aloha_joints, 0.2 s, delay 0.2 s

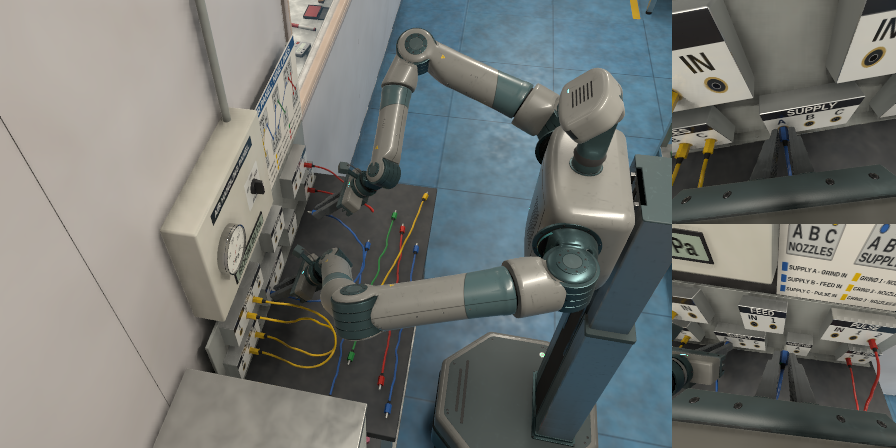R joints 107 20 -125 116 43 -68 -65, 692 -70 239, 71 1 -71, 0 -100 -1, 16. L joints 87 22 -124 92 29 -54 -75, 780 121 79, 71 -1 -71, -2 -100 -1, 18. Torso joints 786. Base. Camera 324 1038 1515, 18 -63 -75, -97 -23 -4
[1.515, 0.384, -2.159, 1.598, 0.506, -0.937, -1.308, 0.14, 1.864, 0.343, -2.173, 2.016, 0.746, -1.180, -1.140, 0.12, 0.786, 0.000, 0.000, 0.000]

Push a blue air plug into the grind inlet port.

[1.518, 0.386, -2.159, 1.608, 0.508, -0.944, -1.307, 0.23, 1.863, 0.343, -2.173, 2.014, 0.746, -1.179, -1.141, 0.00, 0.786, 0.000, 0.000, 0.000]
